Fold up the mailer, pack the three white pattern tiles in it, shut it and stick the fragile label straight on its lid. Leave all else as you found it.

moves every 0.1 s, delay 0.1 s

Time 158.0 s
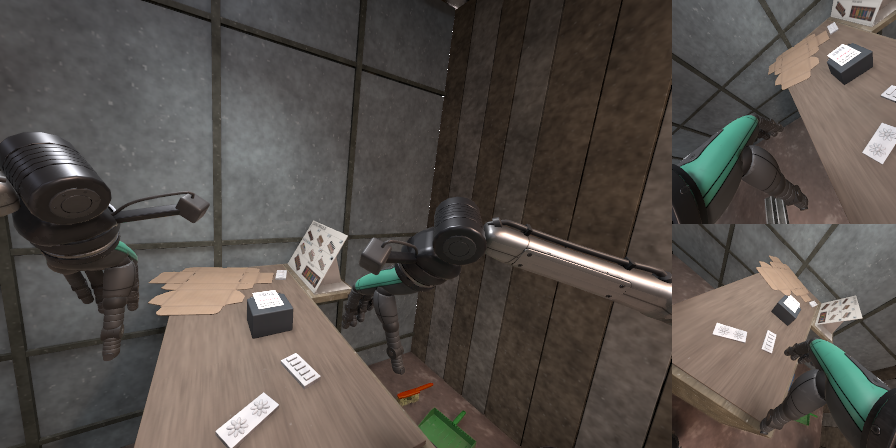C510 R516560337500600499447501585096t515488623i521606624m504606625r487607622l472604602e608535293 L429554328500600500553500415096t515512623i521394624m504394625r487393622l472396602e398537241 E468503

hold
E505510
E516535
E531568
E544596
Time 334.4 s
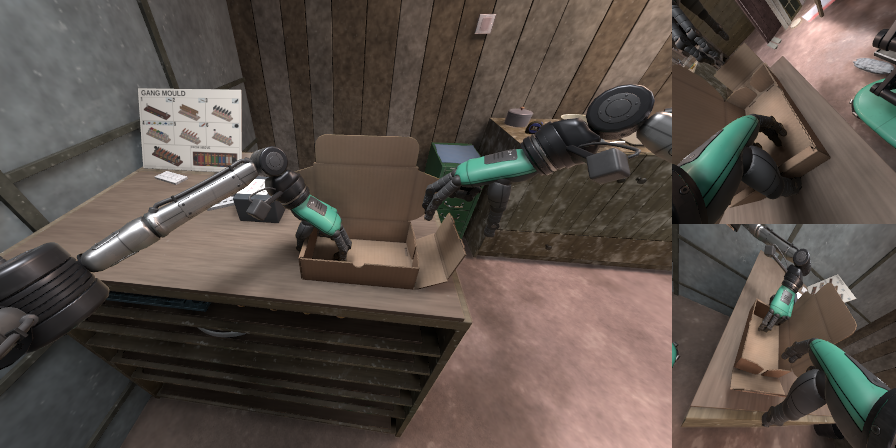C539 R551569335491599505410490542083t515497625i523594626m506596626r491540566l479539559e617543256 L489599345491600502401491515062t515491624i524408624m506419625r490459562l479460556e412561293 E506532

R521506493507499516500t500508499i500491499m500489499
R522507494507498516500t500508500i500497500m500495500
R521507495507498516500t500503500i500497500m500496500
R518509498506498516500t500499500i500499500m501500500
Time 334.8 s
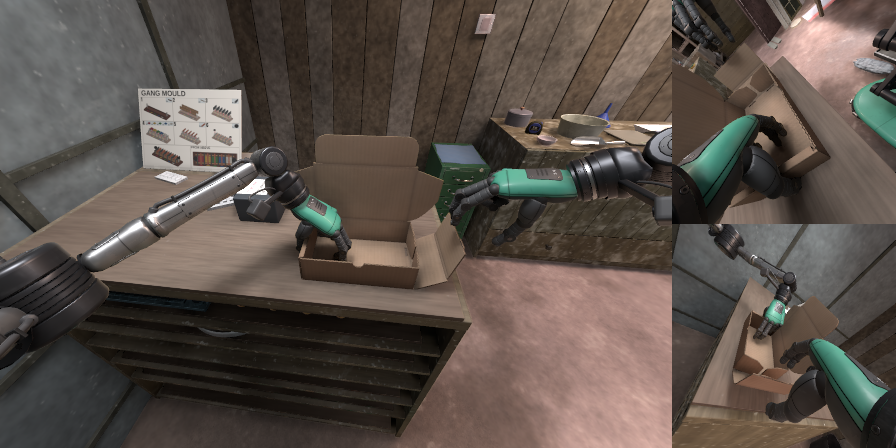C539 R559570332468594514414465537062t515508625i523585625m506586625r491540566l479539559e623546242 L489599345491600502401491514062t515491624i524408624m506419625r490459562l479460556e412561293 E506532

R514511500506498516500t500504500i500496500m500497500r500500499
R510513503505497515500t500500499i500499500m500498500r499500500
R509514506505497514500t500502500i500498500m500498500
R507515507505496514500i500501500
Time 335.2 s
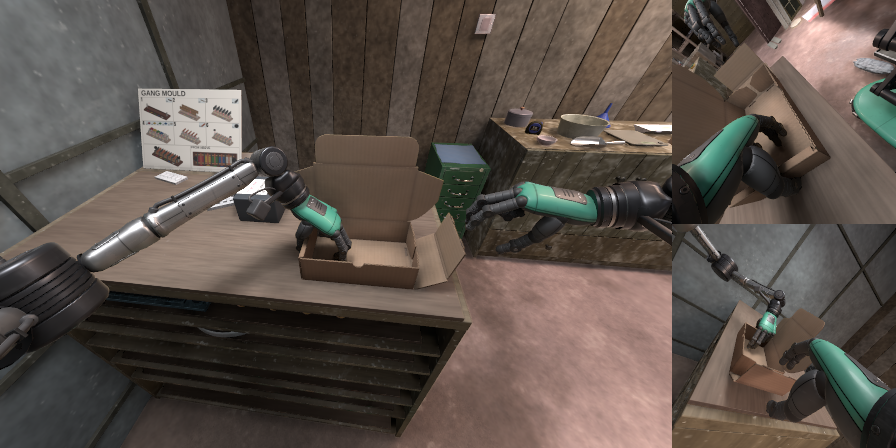C539 R563574331447582520424443531058t515510624i523582625m506583625r490540566l478539559e624548236 L489599345491600502401491514062t515491624i524408624m506419625r490459562l479460556e412561293 E506532

R506516507505496514500t500501500
R505515507505497514500e493523507
R505513506505497513500e492525507
R504511505503498509500m500501500e492521506
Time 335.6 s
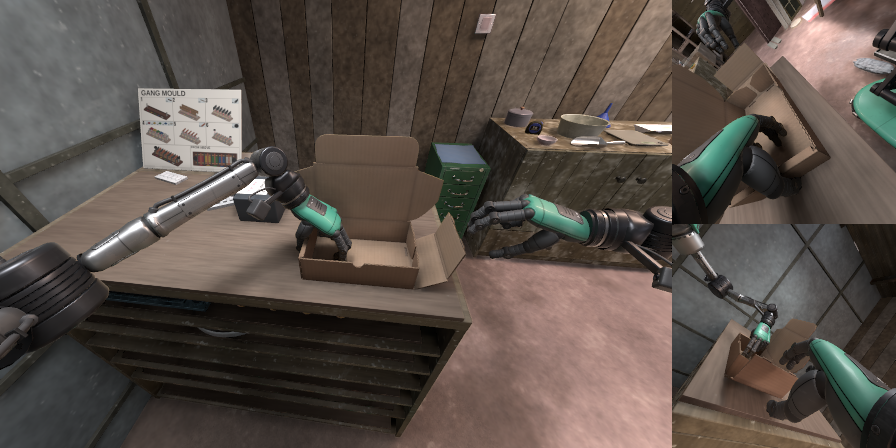C539 R565578333430568523436427522057t515510624i523583625m506583625r490540566l478539559e622556238 L489599345491600502401491514062t515491624i524408624m506419625r490459562l479460556e412561293 E506532

R503507504502498506500e494515504
R501504503e496509502
Re498506501
hold
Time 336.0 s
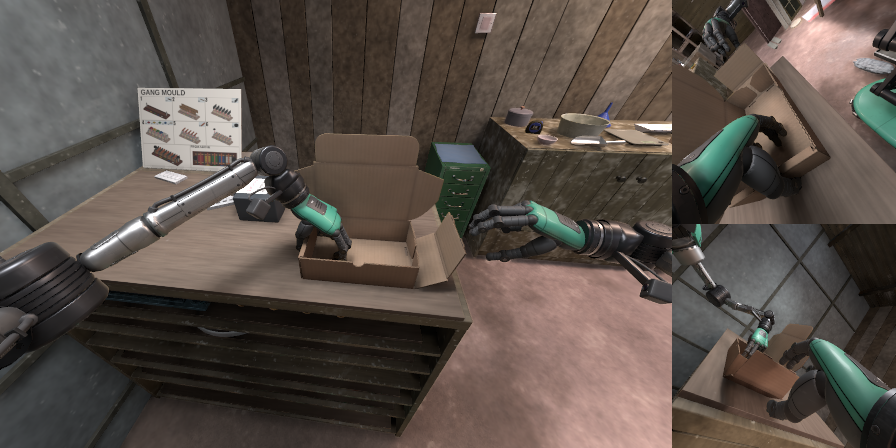C539 R566580334425561523441421518058t515510624i523583625m506584625r490540566l478539559e620562240 L489599345491600502401491514062t515491624i524408624m506419625r490459562l479460556e412561293 E506532

hold
hold
R500512503
R498522503e492516502
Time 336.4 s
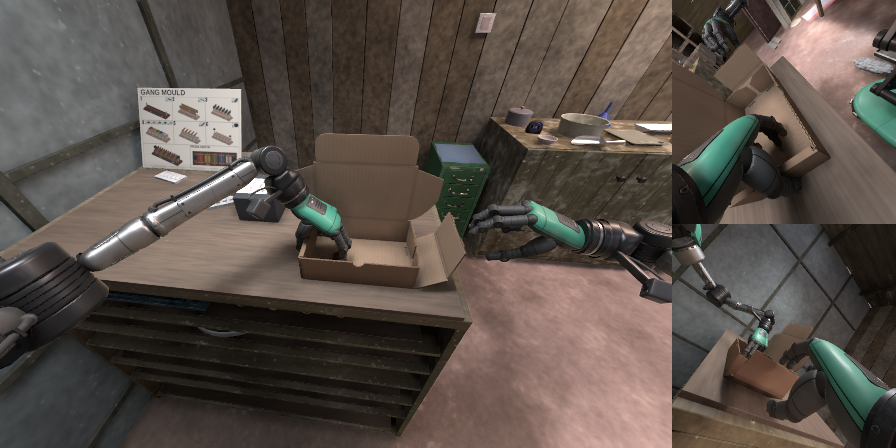C539 R566580334425562523441421518058t515510624i523583625m506584625r490540566l478539559e619563240 L489599345491600502401491514062t515491624i524408624m506419625r490459562l479460556e412561293 E506532

R490524503499499501500e489522503
R481519504500499502500t500503500i500497500m500497500e488523503
R473515505501500504500t500504500i500498500m500498500e486525503
R470510506501500505500t500513499i500494500m500494499r500500498l501501499e483527502
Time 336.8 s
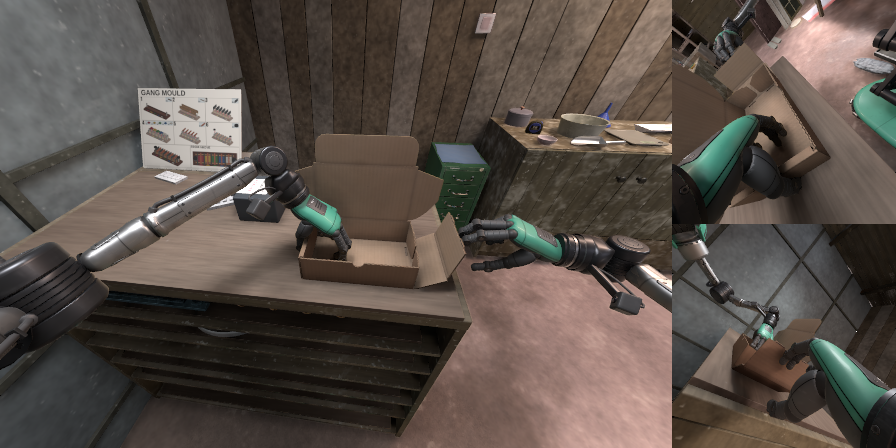C539 R561589335423560523443420518055t515512624i523582625m506582625r490540566l478539559e616570241 L489599345491600502401491514062t515491624i524408624m506419625r490459562l479460556e412561293 E506532

R470506505501500505500t500501500i500499500m500499500r501500500l501500500e482525502
R471502505501500504500t500509499i500494499m500494499r500500499l500500499e483522502
R473497505t500496500i501501500m500500501r500500501l500500501e486516503
R474494505t500496500m500501500e491509505
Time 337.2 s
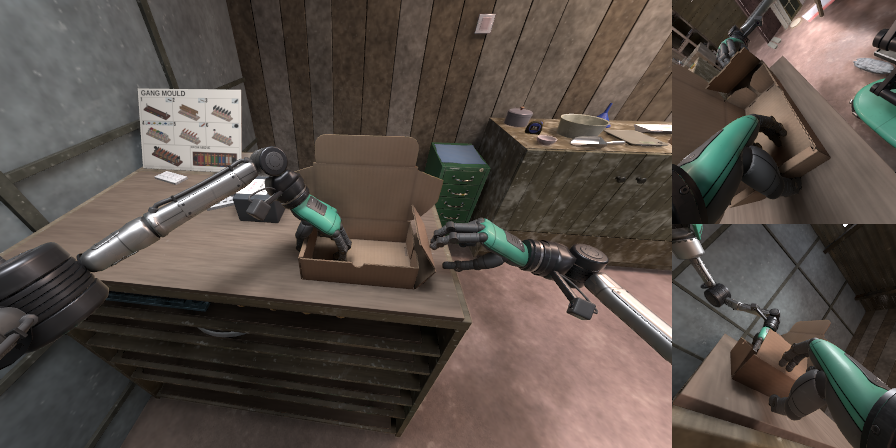C539 R549590336419554524448416516043t515520624i523579625m506577625r490540565l479539559e608581242 L489599345491600502401491514062t515491624i524408624m506419625r490459562l479460556e412561293 E506532

R476490506499498497500e497499508
R478488506498496494500m500501500e501492513
R480489506497495489500
R482494505496495485500t500503500i500497500m500498500
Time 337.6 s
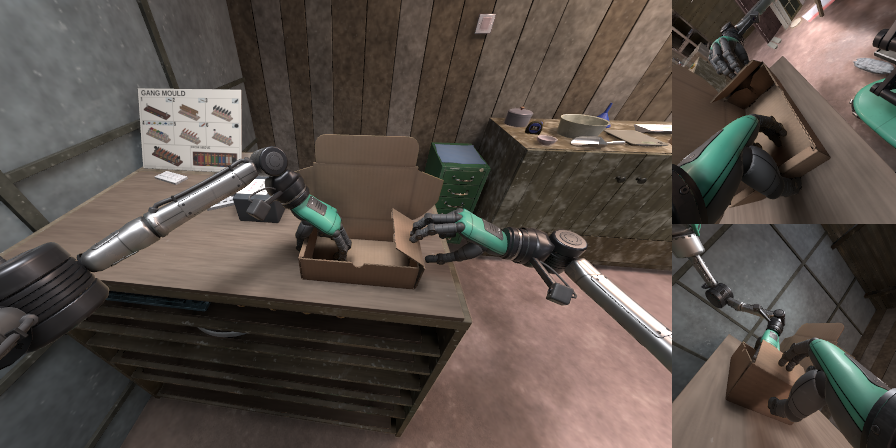C539 R539585337422559520443419515049t515515624i524579625m506580625r490540566l479539560e606582245 L489599345491600502401491514062t515491624i524408624m506419625r490459562l479460556e412561293 E506532

R486498505496495483500t500504500i499498500
R490502504496496482500t500510499i499495499m500496499r500500498l500500498
R494503503496497481500t501516498i499492499m500493499r500500497l501500497
R495504502497496481500t500498500i501500500m500499500r500500501l500500501
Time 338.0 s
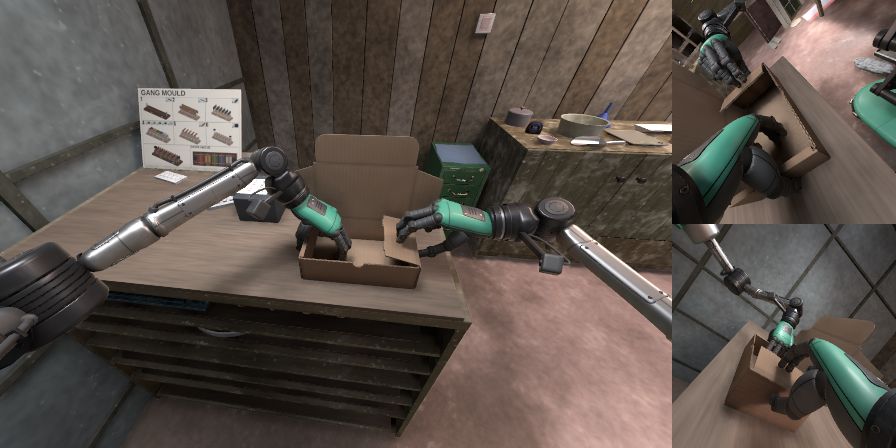C539 R534585338438578512424437515039t515521624i523575625m506576624r490540565l479539558e608575253 L489599345491600502401491514062t515491624i524408624m506419625r490459562l479460556e412561293 E506532

R495505502497496481500t500494501i501503501m500501501r500500502l500500502
R494506502496496481500t500501500i500500501m500500501
R495507502496497482500t500508499i499496500m500497500r500500499l500500499
R497508503497498484500r500500498l501500498e496486515
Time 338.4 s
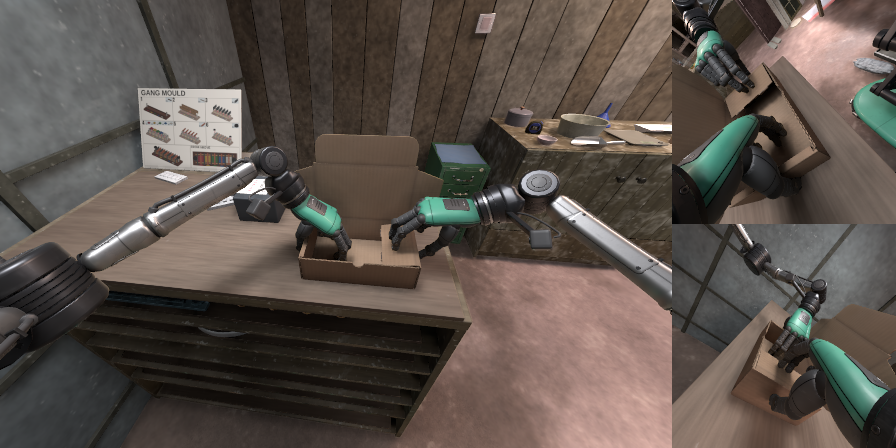C539 R533588338462592505409461513039t515521624i524575626m506575625r490540566l478539560e607568260 L489599345491600502401491514062t515491624i524408624m506419625r490459562l479460556e412561293 E506532

R499509502498499486500t500507499i500496499m500497499r500500497
R501510502498499488500m500497500r500501498l500500498
R501509502498499488500
R501508502498500488500
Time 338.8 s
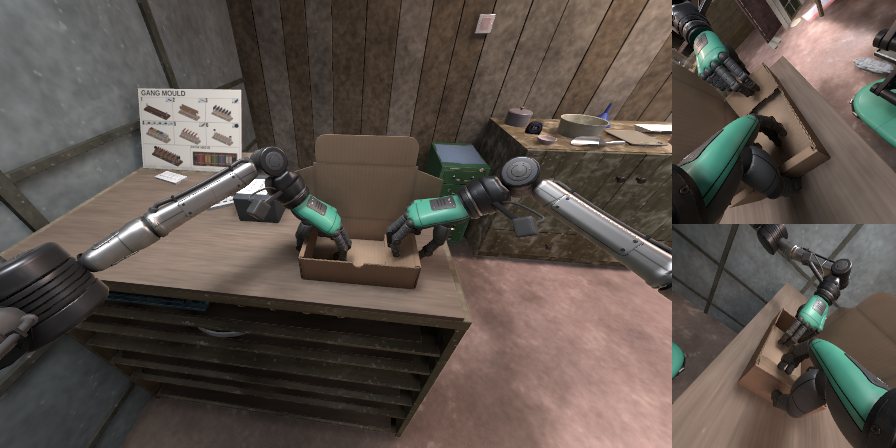C539 R533591338480598502403480512030t515526623i523571625m506572624r490540563l479539557e606563265 L489599345491600502401491514062t515491624i524408624m506419625r490459562l479460556e412561293 E506532

R500507502498500487500i500497500m500497500
R501507502498500487500i500497500
R501506502498500488500t500502500i500497500
R501505501498500490500t500503500
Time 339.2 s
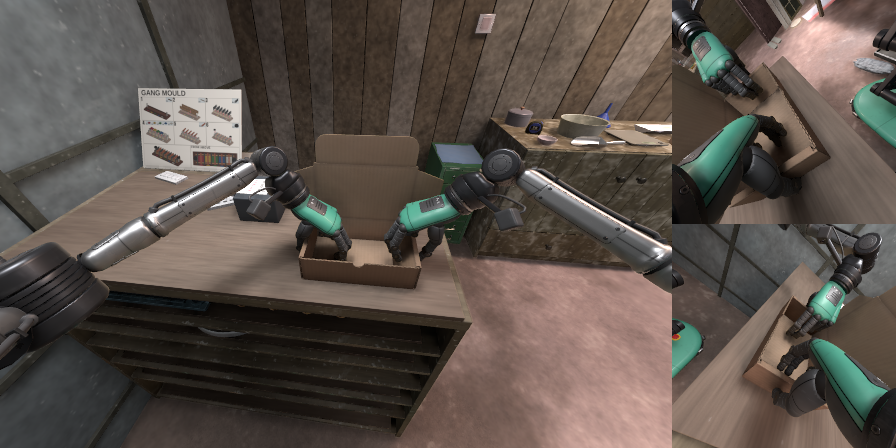C539 R534593338499600500401499512026t515528623i524569625m506570625r490541563l478539557e604560269 L490599345491600502401491514063t515491624i524408624m506418625r490459562l479460556e412561293 E506532

R502503502499500494500i500498500m500499500r500500499
R503502502500500499500t500503500i500498500m500498500
R503501502501500507500i500497500
R505500501501500513500t500502500m500497500
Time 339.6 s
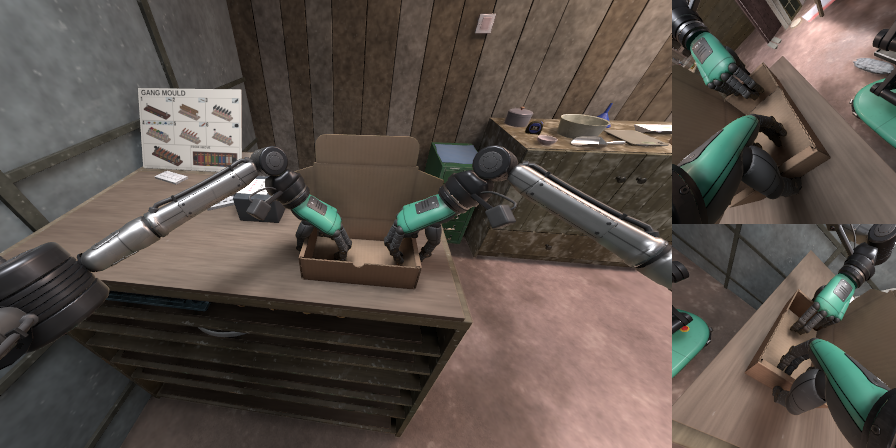C539 R535593337505600499401505512022t515532623i524569625m506569625r490541562l478539557e603559270 L490599345491600502401491515063t515491624i524408624m506418625r490459562l479460556e412561293 E506532

R505501501501500510500t500503499i500496499m500497499
R503501502t500504499i499495499m500496499
R501500503500500501500t500504499i499494499m500495499l501501499
Rt501504499i499494499r500500499
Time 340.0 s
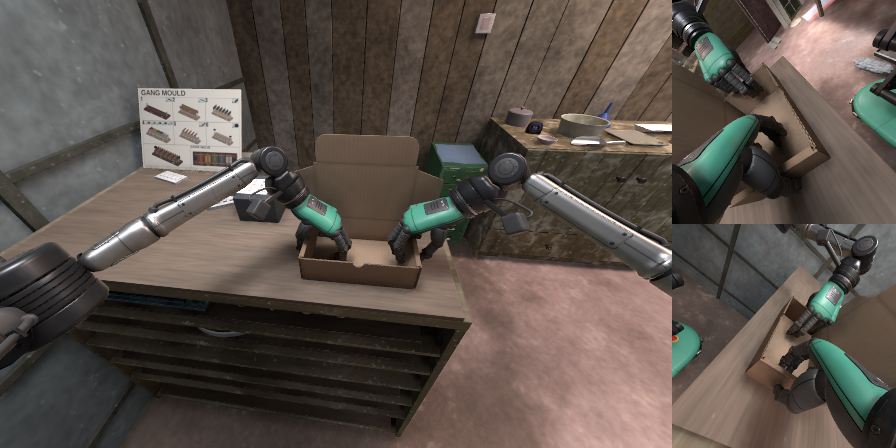C539 R535593337494600500401494512019t515534623i524568625m506568625r490541562l478539556e605561267 L489599345491600502401491515063t515491624i524408624m506418625r490459562l479460556e412561293 E506532

R501500502t501506499i500494499m500495499
Rt501508498i500494499m499494498l500500499
R501501502t500509498i499493499r500501499 L501501502500500500500
Rt500510497i499491498m500493498
Rt501512496m500492497r500501498l500500499
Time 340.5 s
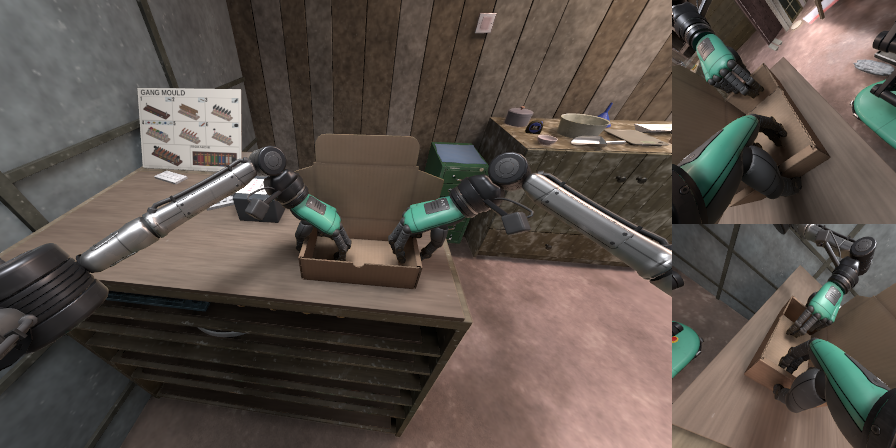C539 R535593337493600500401493512016t515534623i524566625m506566625r490541561l479540555e605561266 L489599344493600501401493514061t515490624i524410625m506418625r490459562l479460556e412561293 E506532

Rt501514496i499491498 Lt500495500m500501500
Rt501516495m499492498l500501499
Rt501517494i499490497m499492497 Lt500496500
R500501500501500504500t502518493m500491497r500500499 L499504499500500502500t500497500
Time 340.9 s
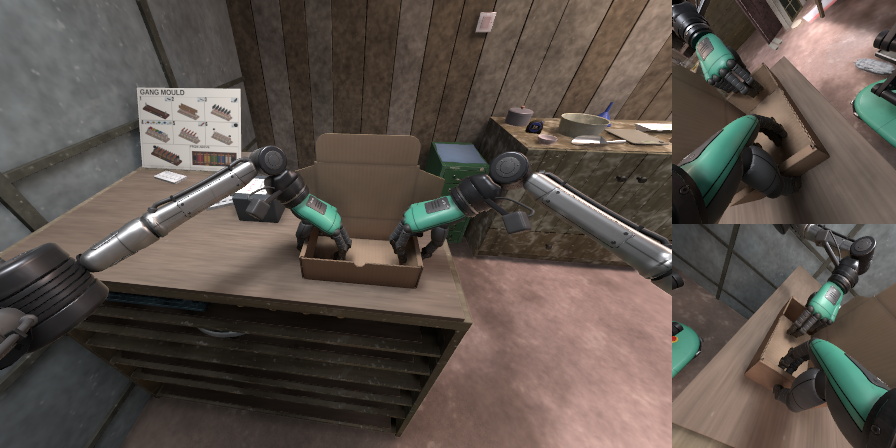C539 R535593337493600500401493512016t515534623i524565626m506565625r490542559l478541554e605561266 L490599344492600502401492514059t515489625i523410625m507419625r490459562l479460556e412561293 E506532

R501501499502500510500t502520493i498489497l501500499 L497508498500500504500t500498500m500499500r500501501l500500501
R502500498502500514500t502521492m500491497r500500499 L496511497500500505500
R502500498502500515500 L496515496500500506500i501501501r500500502l500501501
R501500499501500512500t503522491i499488496m499490496r500501499 L495517496499500506500t500499500l500501501
